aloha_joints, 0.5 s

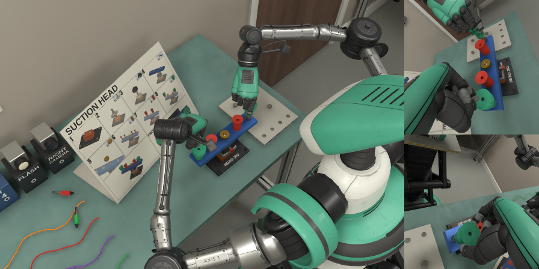R joints 101 38 -85 95 128 -87 -72, 417 -55 1017, -1 -2 -100, -65 76 -1, 21, tips 14 20 124, 15 68 125, 7 45 62, -10 43 56, -22 42 51. L joints 54 56 -27 121 93 -86 -17, 422 158 1028, 1 0 -100, -35 94 0, 0, tips 21 -45 81, 18 -48 125, 6 -43 75, -10 -41 66, -22 -39 60. Torso joints 237. Base. Camera -102 610 2099, 41 -37 -83, -68 -74 -1
[0.945, 0.981, -0.479, 2.112, 1.617, -1.503, -0.298, 0.00, 0.021, -0.045, 0.081, 0.018, -0.048, 0.125, 0.006, -0.043, 0.075, -0.010, -0.041, 0.066, -0.022, -0.039, 0.060, 1.759, 0.660, -1.480, 1.650, 2.237, -1.518, -1.259, 0.22, 0.014, 0.020, 0.124, 0.015, 0.068, 0.125, 0.007, 0.045, 0.062, -0.010, 0.043, 0.056, -0.022, 0.042, 0.051, 0.237, 0.000, 0.000, 0.000]

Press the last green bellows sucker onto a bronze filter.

[0.920, 0.978, -0.492, 2.115, 1.598, -1.484, -0.307, 0.00, 0.021, -0.044, 0.081, 0.017, -0.048, 0.125, 0.006, -0.044, 0.075, -0.010, -0.041, 0.066, -0.022, -0.039, 0.060, 1.736, 0.664, -1.487, 1.657, 2.219, -1.501, -1.270, 0.06, 0.016, 0.041, 0.119, 0.018, 0.049, 0.119, 0.007, 0.045, 0.062, -0.010, 0.043, 0.056, -0.021, 0.042, 0.051, 0.237, 0.000, 0.000, 0.000]
